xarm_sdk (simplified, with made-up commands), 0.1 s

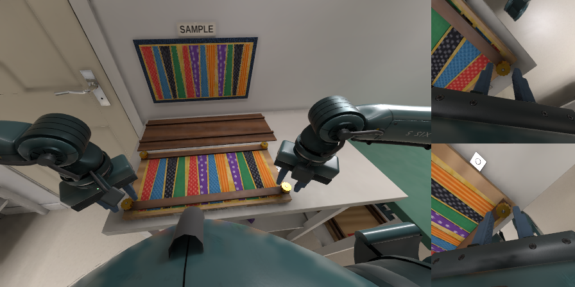R 279 -234 65, 0 0 -100, -59 -80 0, 35. L 292 193 62, 0 0 -100, -53 85 0, 35. Base. Head -8 45. Camera 110 -11 415, 70 -10 -71, -14 -99 0
right.set_servo_cartesian([279.0, -233.6, 65.4, -180.0, -0.1, -36.5])
right.set_gripper_position(269)
left.set_servo_cartesian([291.8, 192.6, 62.1, -180.0, 0.0, -148.3])
left.set_gripper_position(269)
base.move(0.0, 0.0, 0.0)
head.move(-8.0, 44.9)

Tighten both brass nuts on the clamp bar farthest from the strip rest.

right.set_servo_cartesian([278.9, -233.7, 62.9, -180.0, -0.1, -7.0])
left.set_servo_cartesian([291.9, 192.6, 53.0, -180.0, -0.1, -119.2])
base.move(0.0, -0.1, 0.0)
